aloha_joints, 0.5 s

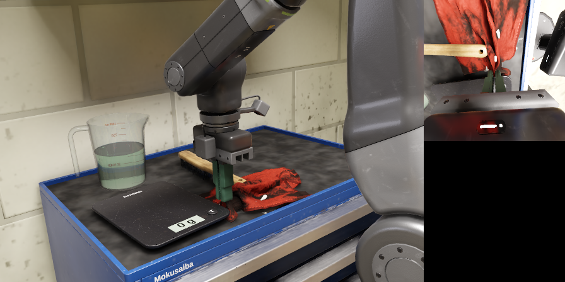R joints -21 18 106 0 56 101, 416 65 36, 0 0 -100, -99 -17 0, 4. Torso joints 458. Camera -206 386 343, 86 -42 -28, -45 -89 -6
[-0.358, 0.313, 1.851, 0.004, 0.978, 1.760, 0.04, 0.458]

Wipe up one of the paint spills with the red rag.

[-0.358, 0.313, 1.852, 0.004, 0.977, 1.761, 0.00, 0.458]
